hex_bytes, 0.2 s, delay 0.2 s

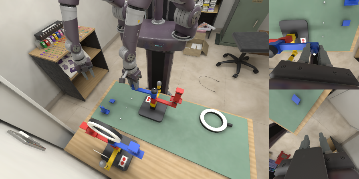R -357 568 589, 1 100 1, -90 1 -43, 33. L -63 571 482, 3 100 -2, -79 4 61, 27. Base. Camera 765, -8 78 62, 99 11 0

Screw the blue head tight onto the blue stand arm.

800800800800800800A4E8057FE7FC7EF7F73BD907800800800
